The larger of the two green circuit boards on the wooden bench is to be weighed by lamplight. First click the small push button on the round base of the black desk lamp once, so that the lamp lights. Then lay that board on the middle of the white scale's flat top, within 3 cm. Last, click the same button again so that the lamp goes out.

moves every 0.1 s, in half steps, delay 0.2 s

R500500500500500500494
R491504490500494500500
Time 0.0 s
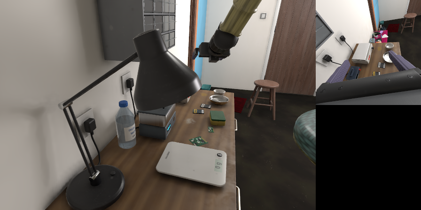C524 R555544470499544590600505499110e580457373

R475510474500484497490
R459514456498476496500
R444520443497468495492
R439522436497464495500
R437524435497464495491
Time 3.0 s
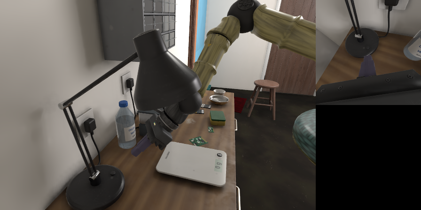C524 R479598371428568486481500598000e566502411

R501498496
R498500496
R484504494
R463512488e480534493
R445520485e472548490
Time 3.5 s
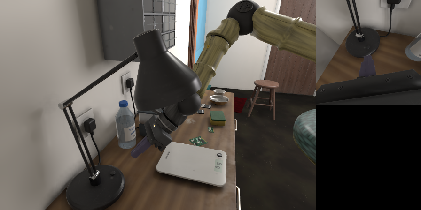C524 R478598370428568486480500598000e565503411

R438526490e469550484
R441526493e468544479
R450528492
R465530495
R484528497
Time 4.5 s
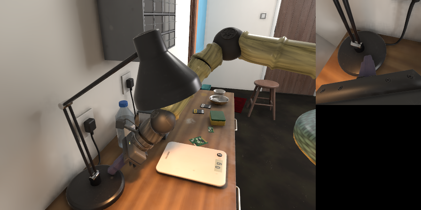C524 R460611367428568486481500598000e555521405

hold
hold
R508492499
R514468502500500497510
R529448509501500498507
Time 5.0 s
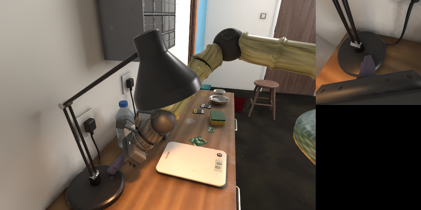C524 R460611367428568486481500598000e555522406

R550442515501498498500
R570456525501496498508e556460552
R584472533500494500515e570480569
R594482537498494499500e579494574
R597484536500494497508e586500574
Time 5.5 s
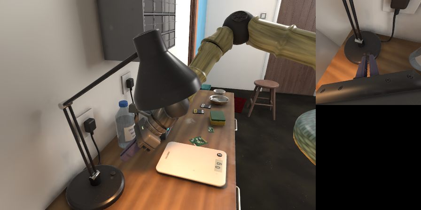C524 R475599372429569484478500598019e567509416

R597486536500494497500e588498566
R597488539500494497509e592500561
R596492544500494497500e597498555
R594494547501494498509e600502549
R590500551501494498500e604504544
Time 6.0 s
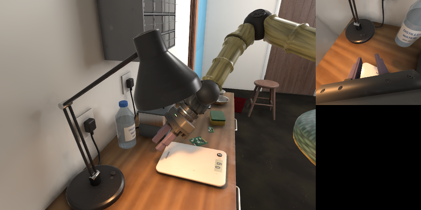C524 R502595382431570481474500596036e592509432

R587504554500492497510e601498535
R585508560500492497500e596488522
R581512565500494497511e592482514
R577514567500494497500e579478506
R575518570500492497509e568472499
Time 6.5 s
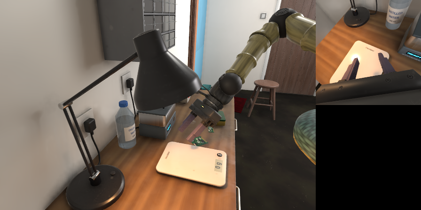C524 R526596397434571478468500595066e619508440

R570520569500492497500
R563522568501494498504
R549518557501496498500
R535514539501496498500
R521508522
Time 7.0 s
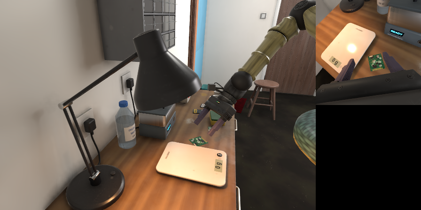C524 R544602414436573474462500593079e633501439

hold
hold
R498500499
hold
R496504499
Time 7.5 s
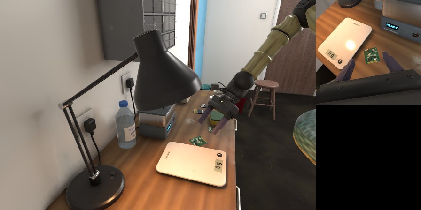C524 R547603417437573474461500592079e634500439

R483518496
R468534492
R461544491498498499500
R465544492
R481538495
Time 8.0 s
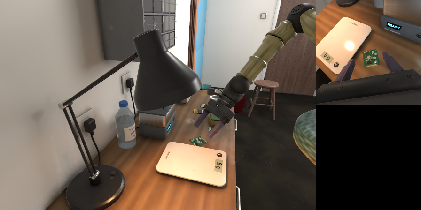C524 R541609415437573473460500592079e628507441

R496530499
R500522500
R500516500
R500508500
hold
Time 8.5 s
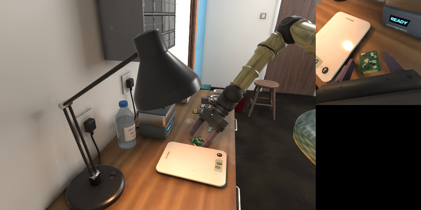C524 R538617415438573472460500592079e625515443

hold
R500504500500500500460
R500504500500500500460
R500504500501500498460
R499504502501502498490
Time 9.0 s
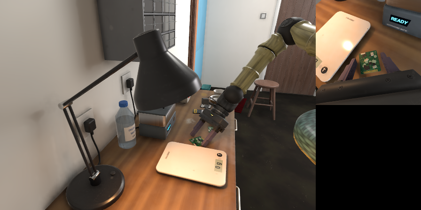C524 R538617415437573472460500591054e626516443

R499504502500502500490
R499504502500500500490
hold
hold
hold
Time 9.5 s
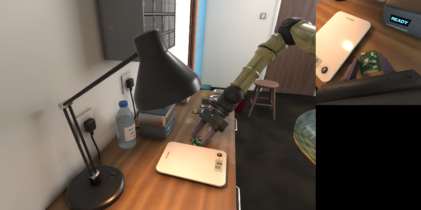C524 R538617415437573472460500591054e626516443

hold
R500482500
R500456500
R496436492500502500500
R492434478500504500500
R479458454500510500500
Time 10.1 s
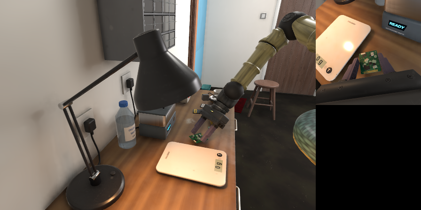C524 R538609414437573473460500592054e626508441

R466486428500514500500
R461504416500516500500
R461506416500516500500
R463508420500514500500
R468508426500514500500
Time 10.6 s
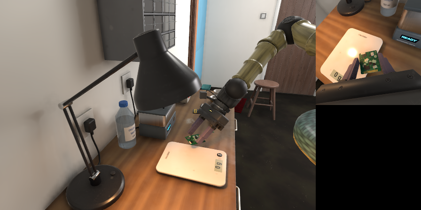C524 R529604397435573481472500596054e623520443

R476506444500510500500
R484502463500506500500
R491500482
R497502495500502500500
R500500500
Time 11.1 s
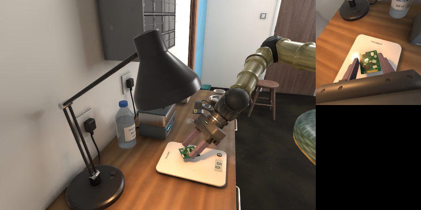C524 R522606384433573486480500598054e612532443

hold
hold
hold
R501514498
R503528497
R501530496
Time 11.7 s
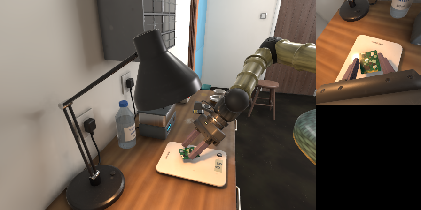C524 R522606384433573487480500598054e612534443

R503520497
R501514498
R500512500
hold
hold
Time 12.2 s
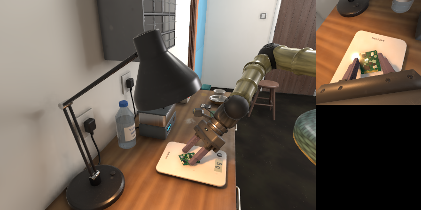C524 R523612383433573487480500598054e612539443

R500506500500500500520
hold
hold
hold
hold
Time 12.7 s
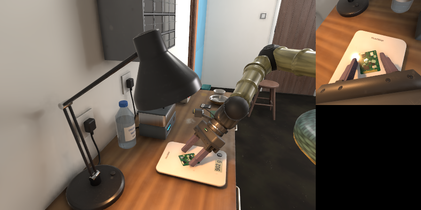C524 R523612384433573487481500598073e613540443

hold
R500482497
R498458496501500498493
R480442493e480444496
R459446487499500502481
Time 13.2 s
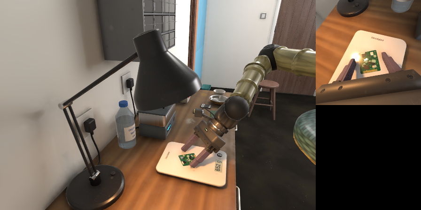C524 R523609383433573487481500598074e612535443

R431466479
R412488474500500503484
R402496471501500506500e419512469
R403498469499500504484e425516469
R403498469499500504500e425514461
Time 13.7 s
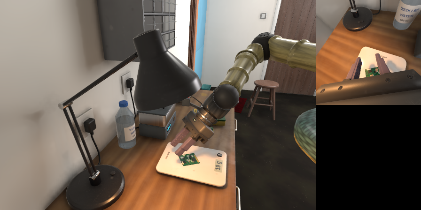C524 R506600379432572486480500598035e595530438

R403500469499500504489e427512460
R409502471499500504500
R418496476501500506495
R439502483499500504500
R458500488
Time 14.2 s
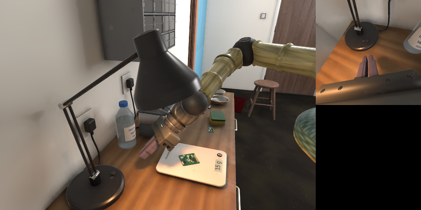C524 R481600372429569486480500598000e575532427

R481498495
hold
hold
hold
R475510495
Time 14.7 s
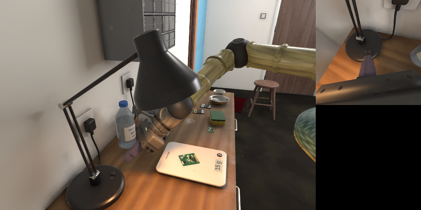C524 R473600370429568485480500598000e571532424

R452520492
R442526488e461524465
R448528491e466526466
R465528495
R484526497
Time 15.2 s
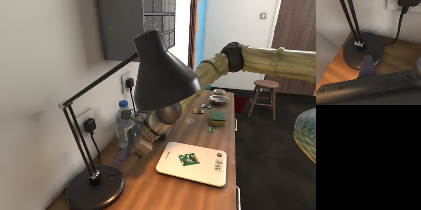C524 R462606368429569485480501598000e564536417

R497524497
R500520500
R500512500
hold
hold
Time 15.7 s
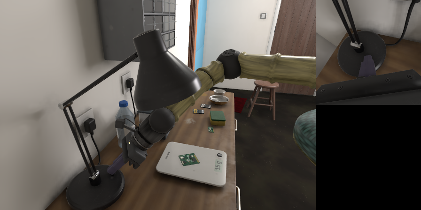C524 R460611368428568485480500598000e562540415

R509482502
R517460504500500500518
R529442509
R544440510500500500540e531452528
R561444514501500498540e548462542
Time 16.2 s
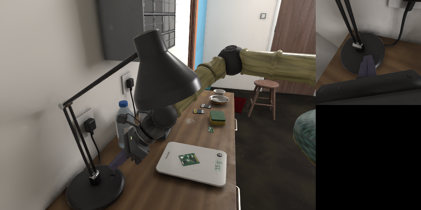C524 R464604369428568485480500598018e565534418

R577452517501500498540e557468547
R580458517500500500537e559466544
R574468514500500500531e554468535
R555476512e542474525
R536484509e528482516
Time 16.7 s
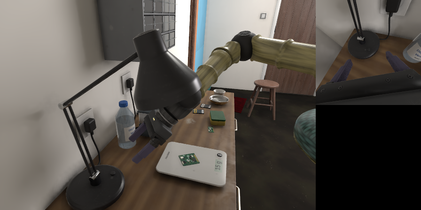C524 R481592372428568486481500598106e576526427

R517492504e515496510
Re506502505
hold
hold
hold
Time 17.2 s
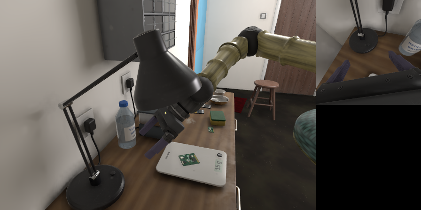C524 R487589373428568486481500598110e583523431

hold
hold
hold
hold
hold
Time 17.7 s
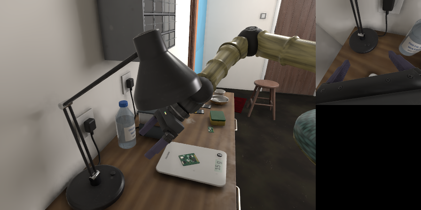C524 R487589373428568486480500598110e583523431

hold
hold
hold
hold
hold
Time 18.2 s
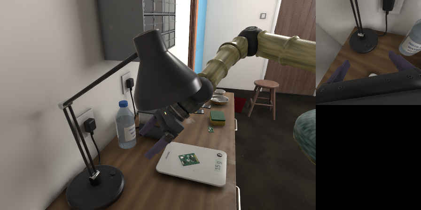C524 R487589373428568486480500598110e583523431

done
